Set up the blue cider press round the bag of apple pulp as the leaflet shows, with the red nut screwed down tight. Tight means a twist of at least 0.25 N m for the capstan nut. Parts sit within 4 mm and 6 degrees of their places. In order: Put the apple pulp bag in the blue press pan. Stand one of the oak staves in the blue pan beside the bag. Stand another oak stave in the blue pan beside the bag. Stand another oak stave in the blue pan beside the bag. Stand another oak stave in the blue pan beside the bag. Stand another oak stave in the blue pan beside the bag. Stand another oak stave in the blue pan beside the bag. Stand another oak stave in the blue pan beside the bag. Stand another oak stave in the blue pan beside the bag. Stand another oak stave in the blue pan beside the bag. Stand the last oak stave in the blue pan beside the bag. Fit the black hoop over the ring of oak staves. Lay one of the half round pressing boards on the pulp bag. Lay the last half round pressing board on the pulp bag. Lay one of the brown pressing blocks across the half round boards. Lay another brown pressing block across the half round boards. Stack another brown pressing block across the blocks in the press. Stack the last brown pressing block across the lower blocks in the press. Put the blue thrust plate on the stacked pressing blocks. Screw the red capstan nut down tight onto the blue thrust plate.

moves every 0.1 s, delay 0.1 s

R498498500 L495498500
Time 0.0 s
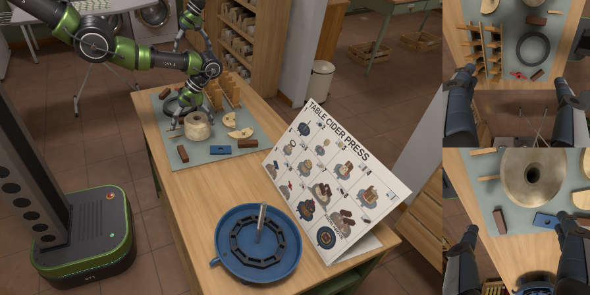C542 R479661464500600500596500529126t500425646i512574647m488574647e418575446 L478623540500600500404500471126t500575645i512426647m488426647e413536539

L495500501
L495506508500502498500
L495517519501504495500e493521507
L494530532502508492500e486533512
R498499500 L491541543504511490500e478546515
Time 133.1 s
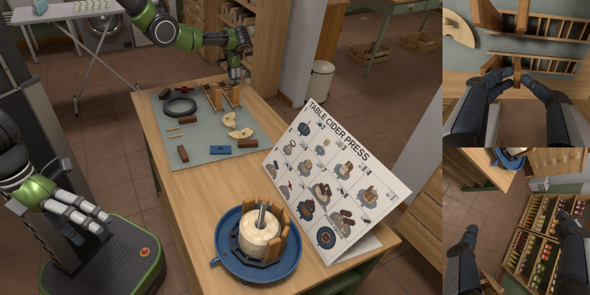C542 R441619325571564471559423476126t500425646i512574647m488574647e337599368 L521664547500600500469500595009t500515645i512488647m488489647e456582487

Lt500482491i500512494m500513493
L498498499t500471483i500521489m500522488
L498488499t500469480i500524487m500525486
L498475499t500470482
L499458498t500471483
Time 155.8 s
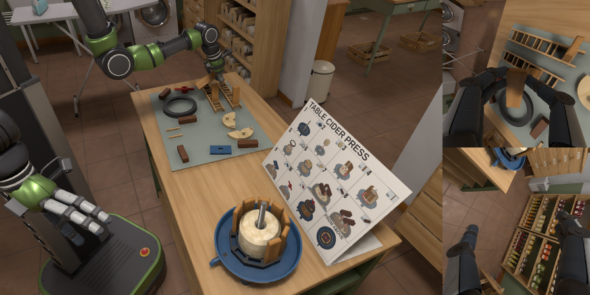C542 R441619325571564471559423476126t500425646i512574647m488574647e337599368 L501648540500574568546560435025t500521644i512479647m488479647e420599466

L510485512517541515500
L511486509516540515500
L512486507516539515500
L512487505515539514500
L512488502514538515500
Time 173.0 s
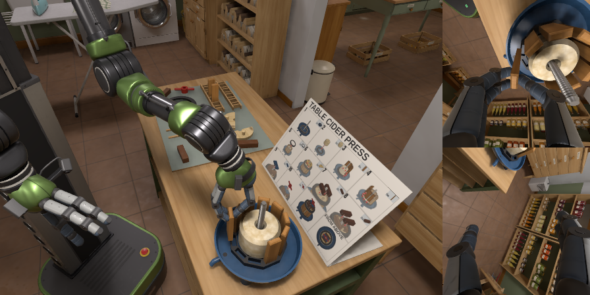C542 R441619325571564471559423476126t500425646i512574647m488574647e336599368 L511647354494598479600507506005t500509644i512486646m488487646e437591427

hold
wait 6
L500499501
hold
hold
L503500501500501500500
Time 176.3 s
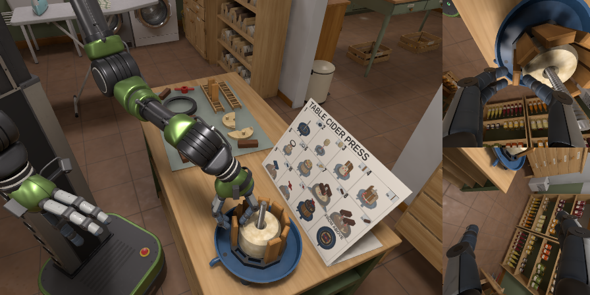C542 R441619325571564471559423476126t500425646i512574647m488574647e336599368 L513651354505598480600496506031t500524645i512476646m488476646e434592428

L497478532500492500500
L495484550500487500500
L494490568500482500500
L492494578500479501500
L491498583500477501500
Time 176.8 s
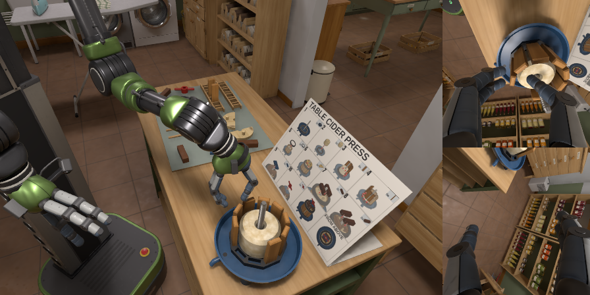C542 R441619325571564471559423476126t500425646i512574647m488574647e336599368 L512644367508598480598495518034t500526646i512475646m488475646e429596436

L491501584500477501500
L491502585501477501500
L492503585501476501500
L492503585501476501500
L492503585501476500500
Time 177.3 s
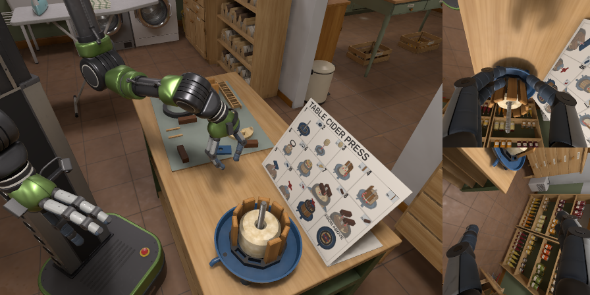C542 R441619325571564471559423476126t500425646i512574647m488574647e336599368 L510644405513598484586497552034t500526646i512475646m488475646e414600453

L491503585501476500500
L491503585501475500500
L491503585500475500500
L492502584500475500500
L492502584501475500500
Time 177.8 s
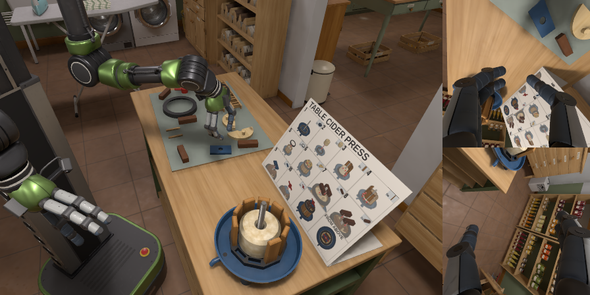C542 R441619325571564471559423476126t500425646i512574647m488574647e337599368 L507645440517598489563498577034t500526646i512475646m488475646e404600458

L492502584501475500500
L491503585501475500500
L492503585500475500500
L492503585500475500500
L492503585501475500500
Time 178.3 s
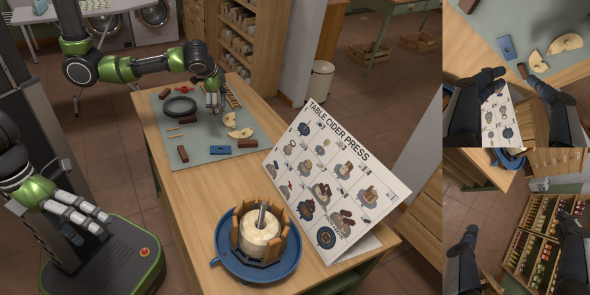C542 R441619325571564471559423476126t500425646i512574647m488574647e337599368 L505646474520598494533499594034t500526646i512475646m488475646e402600457

L492503586501475500500
L492503586501476500500
L493502586500476500500
L492503585500476500500
L492505584500476500500
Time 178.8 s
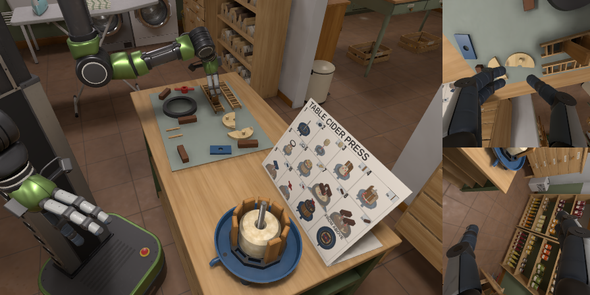C542 R441619325571564471559423476126t500425646i512574647m488574647e337599368 L502647508521598501499499600034t500526646i512475646m488475646e412600459

L492508580500478500500
L493512569500481500500
L495515555500485500500
L497519536500490500500
L498519520
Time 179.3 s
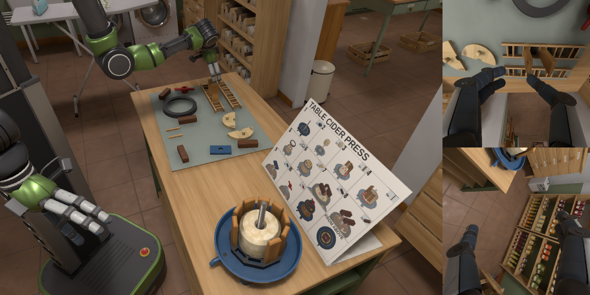C542 R441619326571564471559423476126t500425646i512574647m488574647e337599368 L500652537520598505472501596034t500526646i512475646m488475646e424598469

L498515508
L499507503501499500500
hold
hold
hold
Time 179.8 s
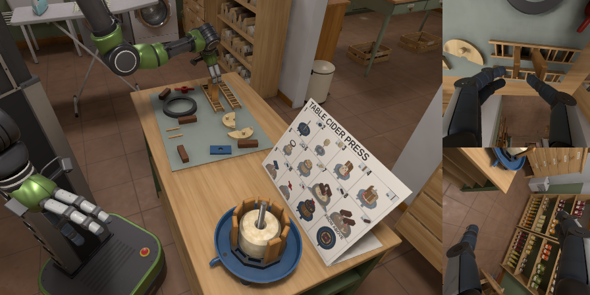C542 R441619325571564471559423476126t500425646i512574647m488574647e337599368 L500657541520598506469500595034t500526646i512475646m488475646e425598470

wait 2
L498499499
L498500499t500495500i500503501m500503501
L498506499i500504501m500504501
L498512499t500494499m500504500
L497516499t500494500i500505500m500506500
L497516499t500495500i500506500m500506500
